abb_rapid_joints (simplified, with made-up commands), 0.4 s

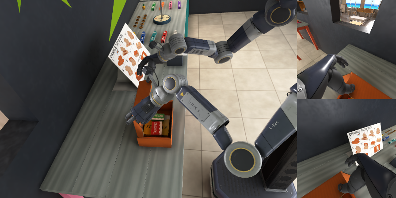R joints 15 43 -42 85 0 -80 93, 648 -117 252, 42 42 -80, 62 -78 -8, 66, tips 15 6 124, 24 88 126, 7 87 125, -10 40 66, -21 39 59. L joints 29 57 -69 85 17 -77 110, 649 121 251, 41 -43 -80, -63 -77 9, 63, tips 16 -8 124, 23 -86 126, 7 -86 125, -10 -40 66, -21 -39 60. Torso joints 661. Base. Camera 453 648 874, 17 -69 -70, -98 -12 -12
T_ROB_R: MoveAbsJ [15.4,43.0,-42.2,85.4,0.3,-80.3,93.3], v10, fine, tool0;
T_ROB_R: g_MoveTo 66.5;
T_ROB_R: Set_thumb [15.2,6.1,124.4];
T_ROB_R: Set_index [23.8,87.7,125.6];
T_ROB_R: Set_middle [6.8,87.4,125.3];
T_ROB_R: Set_ring [-9.7,40.2,65.5];
T_ROB_R: Set_little [-21.4,39.5,59.1];
T_ROB_L: MoveAbsJ [28.8,57.4,-69.2,85.3,17.2,-77.0,109.9], v10, fine, tool0;
T_ROB_L: g_MoveTo 62.8;
T_ROB_L: Set_thumb [15.5,-7.8,124.4];
T_ROB_L: Set_index [23.5,-85.6,125.5];
T_ROB_L: Set_middle [6.6,-85.6,125.1];
T_ROB_L: Set_ring [-9.7,-40.1,65.9];
T_ROB_L: Set_little [-21.5,-39.3,59.6];
Set_torso [660.6];
Set_base [0.0,0.0,0.0];

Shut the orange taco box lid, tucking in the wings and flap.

T_ROB_R: MoveAbsJ [22.4,45.8,-45.5,83.7,11.0,-70.2,68.3], v80, fine, tool0;
T_ROB_R: g_MoveTo 64.9;
T_ROB_R: Set_thumb [15.3,9.2,124.4];
T_ROB_R: Set_middle [6.3,86.4,125.3];
T_ROB_R: Set_ring [-9.7,40.4,65.9];
T_ROB_R: Set_little [-21.1,39.5,58.5];
T_ROB_L: MoveAbsJ [34.7,62.5,-74.0,83.3,26.3,-63.4,87.1], v60, fine, tool0;
T_ROB_L: g_MoveTo 64.2;
T_ROB_L: Set_thumb [15.4,-6.9,124.4];
T_ROB_L: Set_index [23.5,-87.1,125.6];
T_ROB_L: Set_middle [6.6,-86.9,125.1];
T_ROB_L: Set_ring [-9.7,-40.2,65.4];
T_ROB_L: Set_little [-21.3,-39.1,59.1];
Set_base [0.0,0.1,0.0];
